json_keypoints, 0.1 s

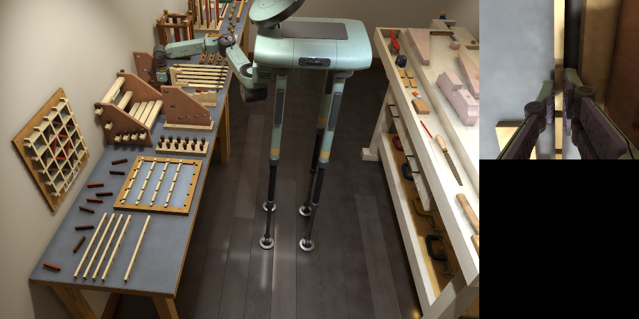R 750 -251 30, 0 0 -100, 0 -100 0, 8. Base. Camera 111 1460 1133, 9 -73 -68, -99 -12 -1
{"arm": {"points": [750.0, -250.2, 150.4, 749.9, -236.3, 30.4, 750.0, -264.7, 30.4]}, "base": [0.0, 0.0, 0.000]}

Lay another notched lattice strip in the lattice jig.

{"arm": {"points": [749.9, -250.2, 159.4, 749.9, -240.3, 39.4, 749.9, -260.7, 39.4]}, "base": [-0.1, 0.1, 0.000]}
